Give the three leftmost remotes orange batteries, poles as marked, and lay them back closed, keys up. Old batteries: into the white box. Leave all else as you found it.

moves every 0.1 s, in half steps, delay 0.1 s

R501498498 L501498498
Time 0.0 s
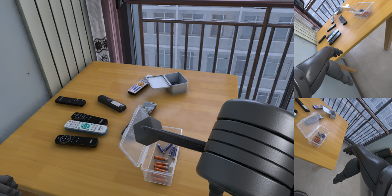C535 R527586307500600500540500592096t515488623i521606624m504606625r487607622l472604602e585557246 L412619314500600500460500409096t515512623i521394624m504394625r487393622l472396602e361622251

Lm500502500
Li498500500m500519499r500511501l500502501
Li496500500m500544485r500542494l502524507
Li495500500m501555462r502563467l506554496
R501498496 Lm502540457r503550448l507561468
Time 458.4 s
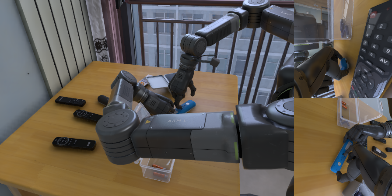C535 R533634432522595520429530436040t515508617i515584618m507544574r490540566l479539559e603564478 L515640415548576543434500575020t514477624i514429625m507455562r490457556l478458551e483589341

R502508501503500497500t501514499i502486498m500500497r500500497l500501498
R501508498505500495500t502525496i503474494l501500497
R502510499506500493500t503527493i504470491m500500497r500500497l501501497
R506512502506500493500t503526490i505467486m500500497r500500497l501501498
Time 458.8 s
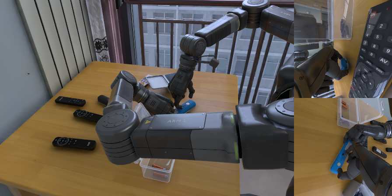C535 R532634431523595521429531436023t516523615i516579616m507544572r490540564l479539557e602565478 L515640415549576543434500575020t514478624i514430625m507455562r490457556l478458551e483589341

R507510506506500493500t501511497i503477491m500500497r500500497l501501498 Lt508459483
R506510508506502493500t500504498i504480490m500500497r500500497l500500498
R506508508506502493500t498473500i499513495m500500505r500500505l500499504
Rt497471500i499517494l500499505 Lt512459483
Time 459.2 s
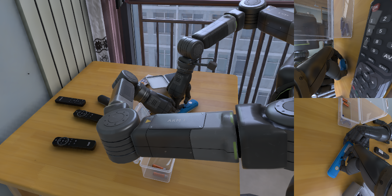C535 R532636430526594523430535437000t518545608i517564611m507544568r490540560l479540554e599564476 L516641416549576543434500575020t510478624i514430625m507455562r490457556l478458551e483589342

R509502507i498518495r500501504
R506498502t499491498i499513497r500500501
R502496499i499508499
R500494500i499504501
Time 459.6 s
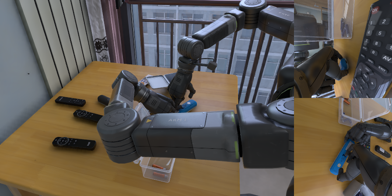C535 R533636432527593524431537438030t515517608i516581604m507544574r490541566l479539559e599564476 L516641416549576542434500575020t513478624i514430625m507455562r490457556l478458551e483589342

R500494500i499501502
R497494495i500498503
R494496492i500494502
R492496490i500493502
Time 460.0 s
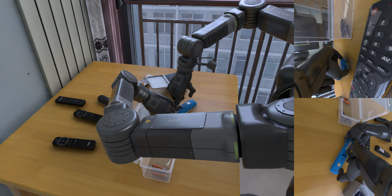C535 R533635432528593525431537438032t516516607i515584606m507544574r490540566l479539559e598564476 L516640415549576543434500575020t514478624i514430625m507455562r490457556l478458551e483589341

R492496492
R495486495i500498500
R499478498e499486498
R501482498e501486498
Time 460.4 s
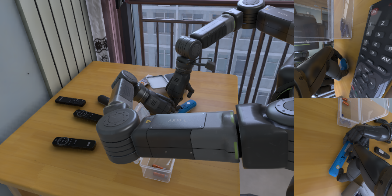C535 R531634430528593525431538438029t516516607i516578608m507544574r490540566l479539559e597564475 L515640415549576543434500575020t514478624i514430625m507455562r490457556l478458551e483589341

hold
hold
hold
R501500502496524505500t501505500i501495501
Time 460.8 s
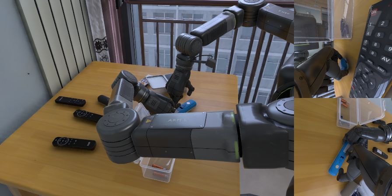C535 R531632430528593525431537438029t516516607i516578607m507544574r490540566l479539559e597562475 L515640415549576543434500575020t514478624i514430625m507455562r490457556l478458551e483589341

R501500504493550511500
R505502505492564512500i501495500
R505502505494564515500t500503500i500495500
R505502505496562515500t500502500e528494512
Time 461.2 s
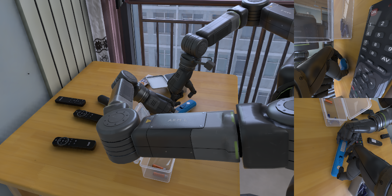C535 R531633430528595512412530463022t516521607i517572608m507544574r490540566l479539559e601562477 L515640415549576543434500575020t514478624i514430625m507455562r490457556l478458551e483589341

R505502504496562515500
R506502502498564514500t501502500
R506502502500564515500t500501499i500497499
R504502501502564515500t500506498i501493497m500500498r500500498l500500498
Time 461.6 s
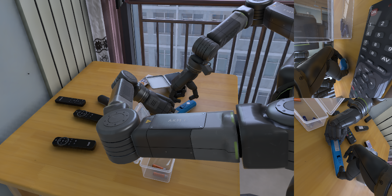C535 R532633431519598499402519505017t517524607i517569608m507544574r490540566l479539559e606561479 L515640415549576543434500575020t514478624i514430625m507455562r490457556l478458551e483589341

R504502501504564516500t500500499i500499499m500500501r500500501l500500501e486510496
R506504502506564514500t500500501i499503501r500500501l500500501
R506504500508564515500
R504504499509564513500e452516479
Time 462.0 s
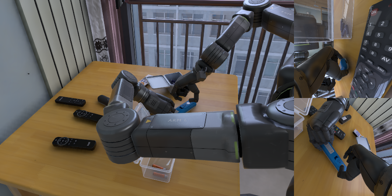C535 R532634432507600496412508548015t517525606i517568607m507544574r490540566l479539560e604564479 L515640415549576543434500575020t514478624i514430625m507455562r490457556l478458551e483589341

R502502499509560511500i500501500
R502500499507538506500 Lt510459483i508539483
R502500499503516503500
R502498501
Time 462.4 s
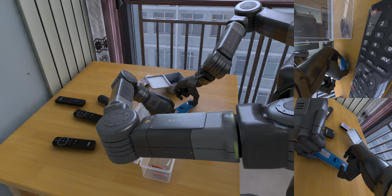C535 R532635431500600500433500574016t517525607i517569608m507544575r490540566l479539560e595567475 L515640415549576543434500575020t514478624i514430625m507455562r490457556l478458551e483589341

hold
hold
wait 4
R504508501500502500500
R507518504
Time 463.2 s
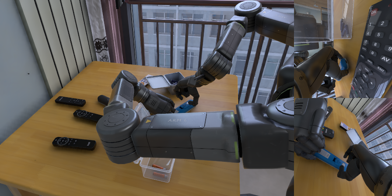C535 R533636432500600500433500575016t517525607i517569608m507544575r490540566l479539560e595567474 L515640415549576543434500575020t514478624i514430625m507455562r490457556l478458551e483589341

R507522504
R504516501
R501508498
hold
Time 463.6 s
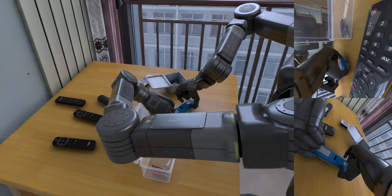C535 R533639432500600500434500575016t517525607i517569608m507544575r490540566l479539560e595569475 L515640415549576543434500575020t514478624i514430625m507455562r490457556l478458551e483589341

hold
Rt501503500i500497500
Rt501505500i501495500
hold
Ri501495500
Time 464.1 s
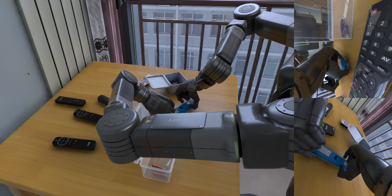C535 R533639432500600500434500575013t517527607i517567608m507544575r490540566l479539560e595570475 L515640415549576543434500575020t514478624i514430625m507455562r490457556l478458551e483589341

Rt500498499i500495500
Rt500500498i500498499m500500499r500500499l500500499
Rt500503498i500497498m500500497r500500497l500500497
Rl501500497
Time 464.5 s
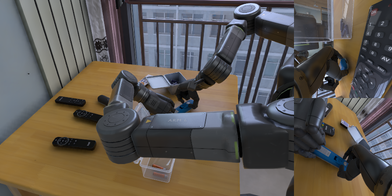C535 R533639432500600500434500575012t517527606i518564608m507544574r490540566l478539559e595570475 L515640415549576543434500575020t514478624i514430625m507455562r490457556l478458551e483589341

R502500499t500504499i500496499m500500497r500500497
Ri501495499m500500497r500500497l501501498
Rm500500497r500500497l500500498
Ri501495498m500500497r500500497l500500498
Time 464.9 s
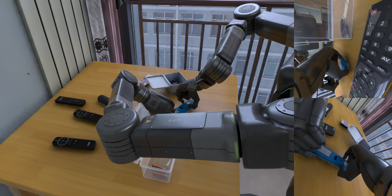C535 R533639432500600500434500575012t517528607i517565608m507544570r490540562l479539556e595570475 L515640415549576543434500575020t514478624i514430625m507455562r490457556l478458551e483589341

Rm500500497r500500497l500500498
hold
R502496499m500500497r500501498l500501498
R502488499
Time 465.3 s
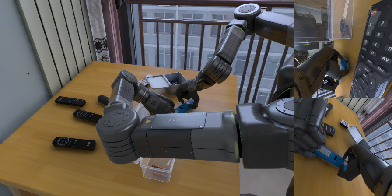C535 R533639432500600500434500575012t517528607i518565608m507544567r490540559l479540554e595570475 L515640415549576543434500575020t514478624i514430625m507455562r490457556l478458551e483589341

R507482506
R518482517m500501499r499502499l500501500e525482513
R537486531e546482521
R554492544e571488530
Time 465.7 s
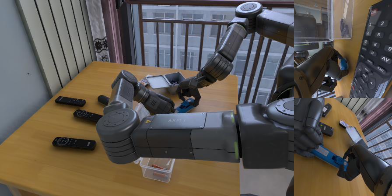C535 R536637434500600500434500575012t517528607i518565608m507544564r490542557l478541552e600567477 L515640415549576543434500575020t514478624i514430625m507455562r490457556l478458551e483589341

R562494552e587492532
R562498552e590496529 Lt511458482
R549512542e571504520
R529534522e537520510
